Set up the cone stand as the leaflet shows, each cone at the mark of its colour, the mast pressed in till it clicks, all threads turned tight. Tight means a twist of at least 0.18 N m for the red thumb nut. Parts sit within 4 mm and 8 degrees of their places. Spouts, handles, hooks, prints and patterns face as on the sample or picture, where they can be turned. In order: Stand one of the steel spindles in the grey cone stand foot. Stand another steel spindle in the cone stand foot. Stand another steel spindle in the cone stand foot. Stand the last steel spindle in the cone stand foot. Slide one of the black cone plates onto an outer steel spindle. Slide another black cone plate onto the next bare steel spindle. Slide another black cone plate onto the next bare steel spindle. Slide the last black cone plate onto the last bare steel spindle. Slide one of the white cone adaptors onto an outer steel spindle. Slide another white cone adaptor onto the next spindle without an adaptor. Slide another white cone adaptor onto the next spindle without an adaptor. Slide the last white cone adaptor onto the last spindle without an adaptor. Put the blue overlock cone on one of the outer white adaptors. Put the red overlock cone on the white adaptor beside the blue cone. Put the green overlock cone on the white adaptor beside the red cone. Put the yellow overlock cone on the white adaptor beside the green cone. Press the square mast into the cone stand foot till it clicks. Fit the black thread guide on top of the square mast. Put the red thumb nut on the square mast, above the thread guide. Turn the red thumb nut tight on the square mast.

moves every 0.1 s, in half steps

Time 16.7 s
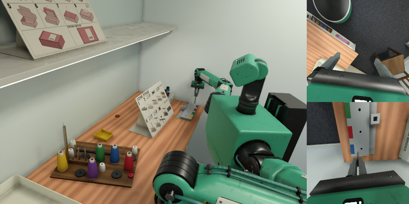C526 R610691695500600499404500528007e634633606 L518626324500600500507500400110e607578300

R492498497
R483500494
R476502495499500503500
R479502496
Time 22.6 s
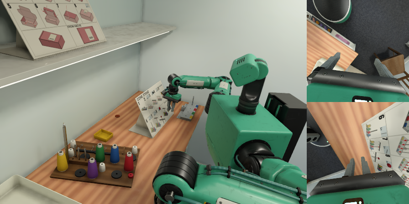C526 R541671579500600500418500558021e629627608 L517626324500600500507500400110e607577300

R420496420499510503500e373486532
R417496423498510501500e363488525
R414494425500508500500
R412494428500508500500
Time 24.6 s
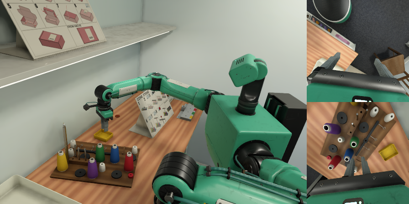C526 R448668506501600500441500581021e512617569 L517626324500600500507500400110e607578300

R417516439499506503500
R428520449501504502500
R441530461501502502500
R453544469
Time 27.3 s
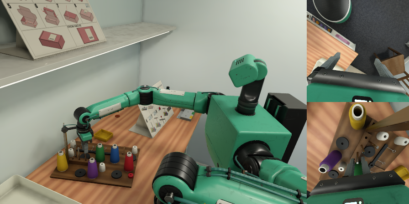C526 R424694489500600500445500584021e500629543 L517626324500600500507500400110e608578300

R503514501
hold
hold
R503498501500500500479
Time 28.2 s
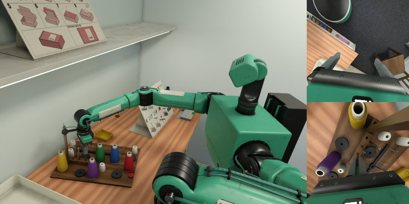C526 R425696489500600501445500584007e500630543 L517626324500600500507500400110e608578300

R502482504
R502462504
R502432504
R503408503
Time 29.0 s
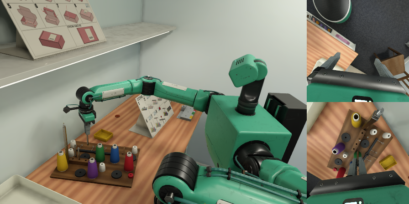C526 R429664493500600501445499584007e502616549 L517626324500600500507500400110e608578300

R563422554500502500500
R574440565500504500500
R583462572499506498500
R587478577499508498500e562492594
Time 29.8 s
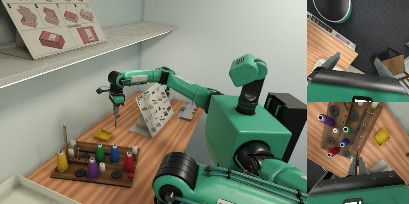C526 R463654523499600500453499588007e527612586 L517626324500600500507500400110e607578299

R589512576499506498500
R590512578499506498500
R589512576499508498500
R589512576500508500500
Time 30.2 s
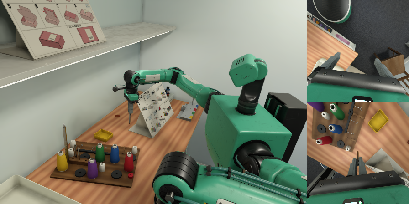C526 R481656539500600500457500590007e546615600 L517626324500600500507500400110e607578300

R589510576502506499500
R589510576501506497500
R589510576499508498500
R589510576500508500500
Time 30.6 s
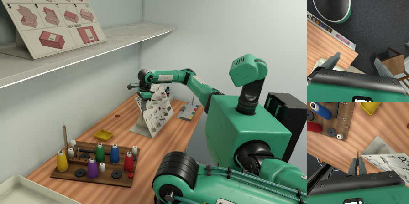C526 R500659555500600500462500593007e569619610 L517626324500600500507500400110e607578300

R588510574500508500500
R589510576502506499500
R589510576501506497500e623520506
R586510575499508498500e620524497
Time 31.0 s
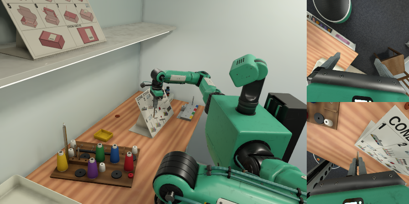C526 R518661571500600500467500594007e596623614 L518626324500600500507500400110e607578300

R586510575500508500500e624528491
R586508575500506500500e618524482
R588510574502506499500
R586510575502508499500e615502469
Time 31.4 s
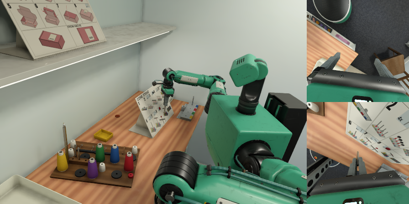C526 R537664587500600500472500596007e621628610 L518626324500600500507500400110e607578300

R585510578500508500500e612476461
R584510580499508498500e602468459
R581508582502508499500
R579508582502506499500
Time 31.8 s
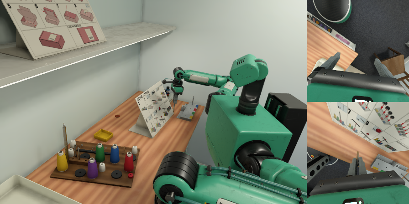C526 R554666604500600500477500597007e644624602 L518626324500600500507500400110e607578300

R576510586500506500500e568506460
R575510588500508500500e554508463
R574510591502508499500e544504469 Le500498500
R570510593502506499500e533498476
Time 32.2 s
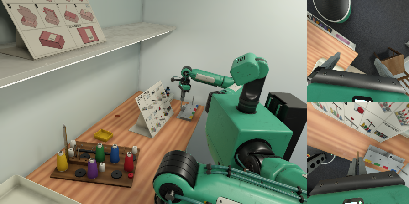C526 R570669622500600499482501598007e656625594 L518626324500600500507500400110e607577300

R566512594502506499500e523506482
R561506596502508499500e510502492
R558510600502508499500e500494500
R554512601502508499500e495496504
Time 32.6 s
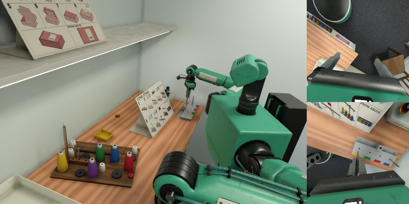C526 R582671643500600499487501599007e659625592 L518626324500600500507500400110e607578300

R550510603502506499500e484498513
R546512604502506499500e475504519
R544520603500508500500
R542528598500508500500
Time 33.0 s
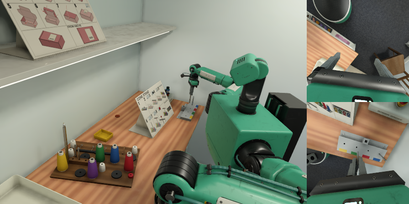C526 R592675665500600499493501600007e654625595 L518626324500600500507500400110e607577300

R536538583502504499500
R526544565e468516522
R518552544e476526514
R509560529
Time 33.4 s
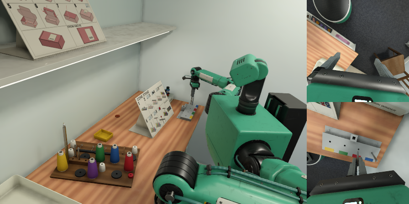C526 R598685677500600499494501600007e648628599 L518626324500600500507500400110e607578300

R503552514
R502536504
R499516498
hold
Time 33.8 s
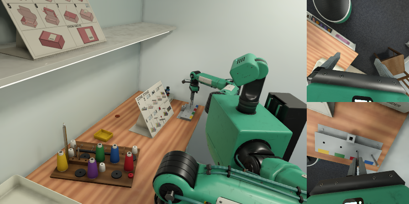C526 R598692678500600500494500600007e647630600 L518626324500600500507500400110e607577300

hold
hold
R502498499
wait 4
R499498498
R498498496
hold
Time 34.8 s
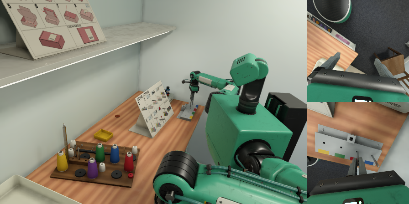C526 R598692678500600500494500600007e647630600 L518626324500600500507500400110e607577300

hold
hold
R503500497
R503504492
R501506493
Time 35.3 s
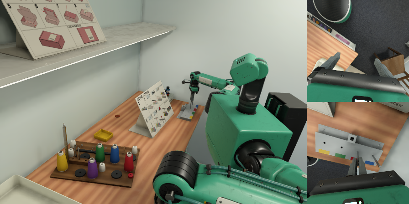C526 R598693677500600500494500600007e647631599 L518626324500600500507500400110e607577300

R501508497
R502510499498500501500
R502510499
R501514497
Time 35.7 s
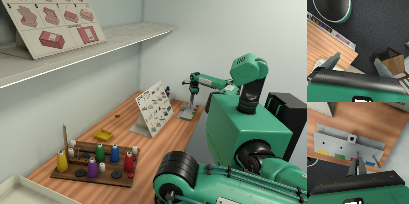C526 R598695677500600499494501600007e647631599 L518626324500600500507500400110e607577300

R501518497
R501520497
R501522497e499516498
R501524497
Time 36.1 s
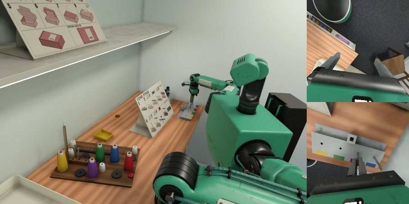C526 R598698677500600500494500600007e647633599 L518626324500600500507500400110e607577300

R501522497
hold
hold
hold
R500516500498500501511
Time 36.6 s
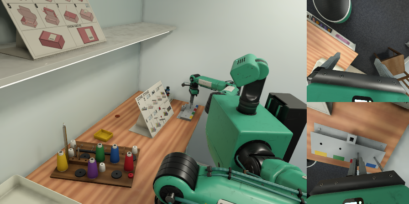C526 R598699677500600500494500600007e647633599 L518626324500600500507500400110e607577300

hold
R500514500
hold
R503492497
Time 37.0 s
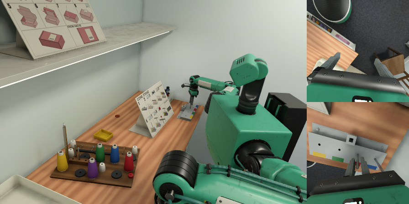C526 R598701677500600499494501600018e647634599 L518626324500600500507500400110e607577300

R501480497
R501462497
R499436498
R498414490e511474495
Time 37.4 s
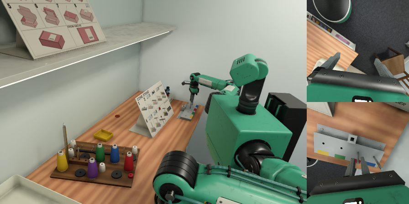C526 R598694677500600499494501600018e648631599 L518626324500600500507500400110e607577300

R485412463
R472424431
R462446412498502501500e534488478
R455464400499504503500e535498475
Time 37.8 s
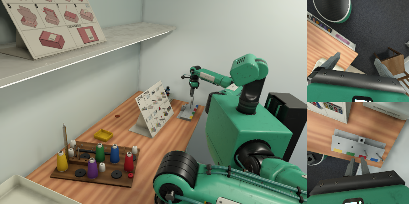C526 R592678665500600500494500600018e654626595 L518626324500600500507500400110e607577300

R454478396499506503500e531504476
R453484394e525502481
R452490392499504503500e521504483
R451494390499506503500e514504488
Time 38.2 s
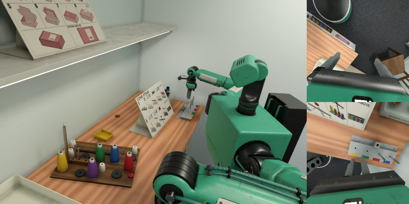C526 R582674643499600500497500600018e660627591 L518626324501600500507500400110e607578300

R452496392499506503500e508502493
R450498393497504503500e503510497
R446496394497504503500e495508504
R443498398499506503500e484506513
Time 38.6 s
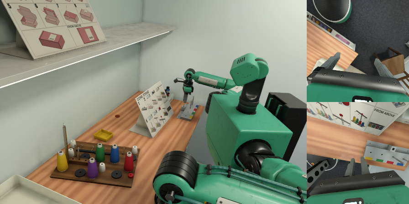C526 R572673621497600500501500600018e660627590 L518626324500600500507500400110e607577300

R440498399499506503500
R436496401
R433496404497504503500e450502535
R432496407497504503500e443502540
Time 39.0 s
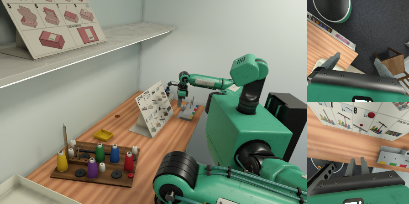C526 R560673603497600500504500600018e653627596 L518626324500600500507500400110e607577300

R429496410499504503500e428498546
R426496413499504503500e412494549
R422494415499506503500e399492549
R419496416499506503503e385490547
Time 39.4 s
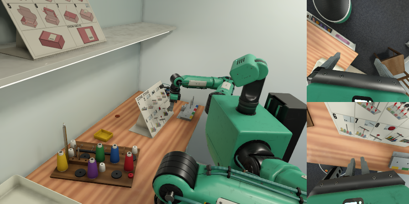C526 R545672584495600500508500600018e635626606 L517626324500600500507500400110e607578300

R416496422499504503500e377492541
R415494424500504504500e373490532
R414496427499504503500
R411494430499504503500
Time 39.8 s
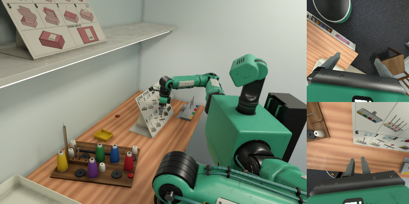C526 R524671566493600501512500599021e607624613 L517626324500600500507500400110e607577300

R410496433499504503500
R408496434502504504500
R408496434502506504500
R406494434
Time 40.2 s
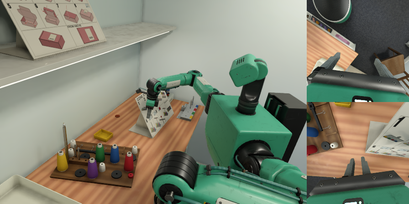C526 R504670552492600502515500599021e578622612 L517626324500600500507500400110e607578300

R407494436499504503500e381488466
R406494434499504503500
R407494436500506504500
R407496436
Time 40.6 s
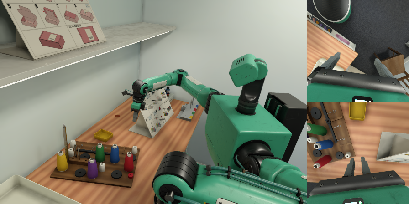C526 R484670538491600502519500598021e553620604 L517626324500600500507500400110e607578300

R407496436501504502500
R409494435501504502500
R409494435502504504500e410490433
R407494436500506504500
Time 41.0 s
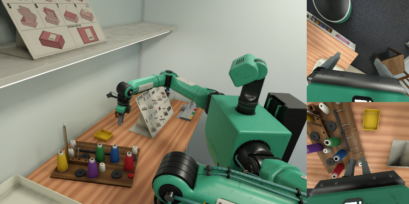C526 R464669524490599503522500598021e532619591 L517626324500600500507500400110e607578300

R405494437500506504500
R405496437502504504500
R408498438502504504500
R408500438502504504500
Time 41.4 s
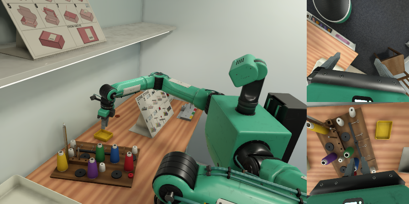C526 R443668510489599504525499597021e516618574 L517626324500600500507500400110e607578300

R409504440500504504500
R409510440500504504500
R418518447
R433524456501502502500
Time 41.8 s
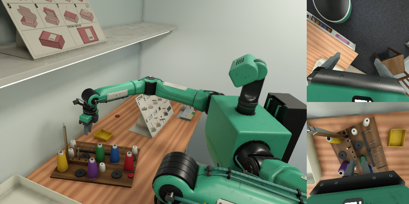C526 R425671496488599504528500596021e504619554 L517626324500600500507500400110e608578300

R446536468
R458548476
R477546490
R491536499
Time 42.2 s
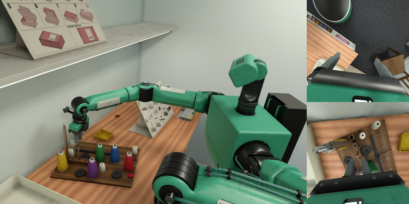C526 R415680490488599504529499596021e499624541 L517626323500600500507500400110e608578300

R500520504
hold
hold
hold
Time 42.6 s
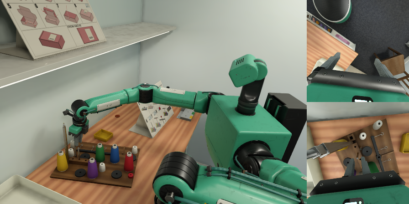C526 R415683490487599504529500596021e499625541 L518626324500600500507500400110e608578300

hold
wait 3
R504498505
hold
hold
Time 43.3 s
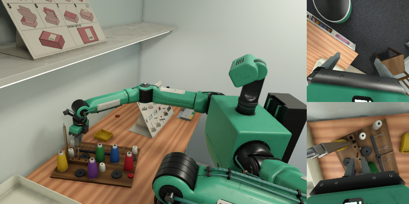C526 R415683491487599504529500596021e500625542 L517626324500600500507500400110e608578300

hold
R502508499
R502520499
R502534499
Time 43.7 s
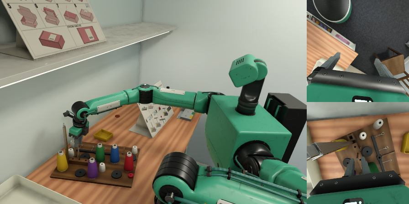C526 R415686490487599504529500596021e499626541 L517626324500600500507500400110e608578300

R502542499
R502542499
R503538501
R503528501
